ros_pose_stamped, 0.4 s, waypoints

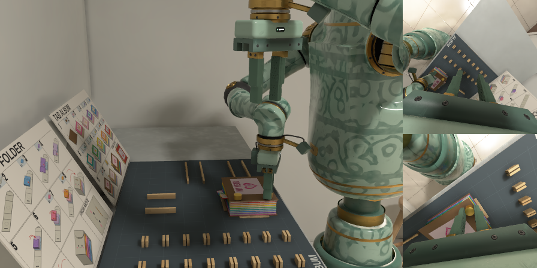R 286 65 850, 0 0 -100, 35 94 0, 20. L 369 346 1153, 1 -1 -100, 85 53 0, 34. Base. Camera 521 1000 1266, -6 -96 -26, -100 7 0
right_pose: {position: {x: 0.2857, y: 0.0647, z: 0.8501}, orientation: {x: -0.176, y: -0.984, z: 0.001, w: 0.001}}
right_gripper: {position: 0.0202}
left_pose: {position: {x: 0.3686, y: 0.3461, z: 1.1527}, orientation: {x: 0.487, y: 0.874, z: -0.001, w: 0.004}}
left_gripper: {position: 0.0340}
base: {forward: 0.0000, left: 0.0000, turn_left: 0.000}

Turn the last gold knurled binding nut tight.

right_pose: {position: {x: 0.2851, y: 0.0658, z: 0.8497}, orientation: {x: -0.619, y: -0.785, z: 0.002, w: 0.001}}
right_gripper: {position: 0.0162}
left_pose: {position: {x: 0.3685, y: 0.3462, z: 1.1527}, orientation: {x: 0.487, y: 0.874, z: -0.001, w: 0.004}}
base: {forward: 0.0000, left: -0.0001, turn_left: 0.000}
